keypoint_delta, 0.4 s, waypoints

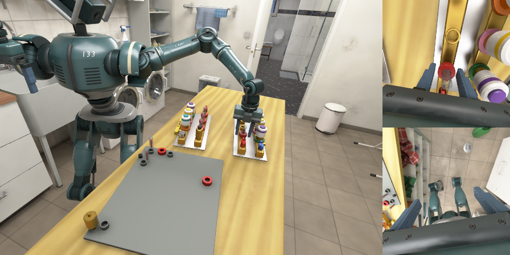R -509 231 550, 0 100 0, -100 0 5, 110. L 256 461 724, 0 100 0, 96 0 -28, 43. Base. Camera 1383, 3 52 85, 100 -6 0

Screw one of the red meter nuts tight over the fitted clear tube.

R500500500 L500500500462500510538500488 B500500500
